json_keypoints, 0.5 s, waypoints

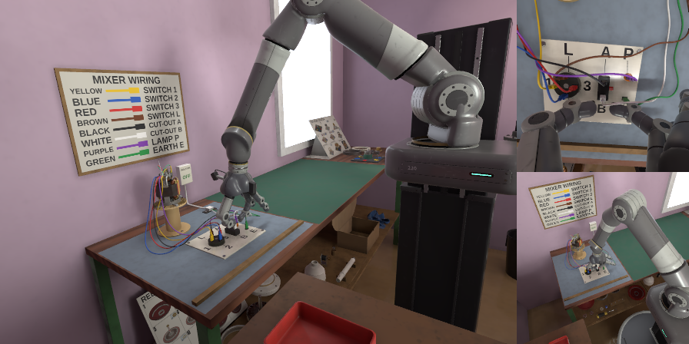R 297 -501 48, 2 -14 -99, -99 -11 0, 19, tips 0 -22 158, 30 125 157, 0 21 160, -30 125 156. Base. Camera 865 135 424, -71 -66 -25, -67 74 -7
{"arm": {"points": [294.6, -484.0, 167.2, 316.3, -498.5, 48.4, 277.4, -502.8, 48.3], "thumb": [0.0, -21.8, 157.9], "index": [30.3, 124.6, 156.7], "middle": [0.0, 20.5, 159.6], "ring": [-30.3, 125.3, 156.4]}, "base": [0.0, 0.0, 0.000]}

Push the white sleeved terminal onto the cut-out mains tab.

{"arm": {"points": [291.6, -418.7, 214.8, 319.5, -445.5, 98.5, 269.4, -450.6, 98.5], "thumb": [0.0, -28.0, 157.9], "index": [30.3, 124.2, 156.5], "middle": [0.0, 25.8, 159.5], "ring": [-30.3, 125.3, 156.1]}, "base": [0.1, -0.1, 0.000]}
